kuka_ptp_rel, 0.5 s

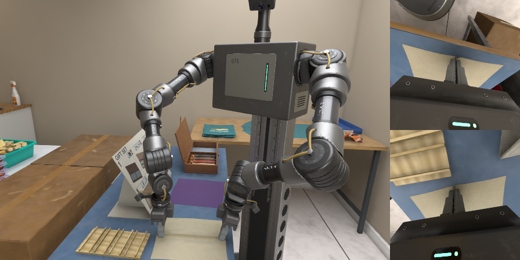R joints 69 2 -124 64 -50 -5 27, 501 -90 13, 0 0 -100, -77 -64 0, 2. L joints 55 20 -110 100 -45 -44 105, 361 78 15, 16 -19 -97, 77 64 0, 2. Torso joints 913. Base. Camera 984 528 622, -70 -66 -27, -69 72 1

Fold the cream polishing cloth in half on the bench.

R: PTP_REL {A1 2.05, A2 1.56, A3 1.38, A4 3.73, A5 -1.42, A6 0.17, A7 1.00}
R: GRIP(1.1)
L: PTP_REL {A1 1.21, A2 0.92, A3 1.22, A4 3.96, A5 -3.10, A6 -1.21, A7 3.11}
L: GRIP(0.0)
